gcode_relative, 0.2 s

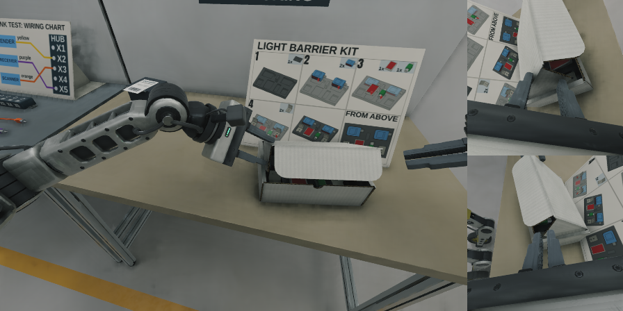R 431 -257 153, 23 79 -58, 94 -2 34, 9. L 448 7 122, 31 -76 -57, -69 23 -68, 39. Base. Head 10 42. Camera 122 14 393, 73 13 -67, 17 -98 0

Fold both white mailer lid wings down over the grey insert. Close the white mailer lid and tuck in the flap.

T1 G91 G1 X-16.9 Y5.5 Z1.6 A2.7 B10.6 C-10.4 S0.0
T2 G91 G1 X0.0 Y0.0 Z0.0 A0.0 B0.0 C0.0 S38.9
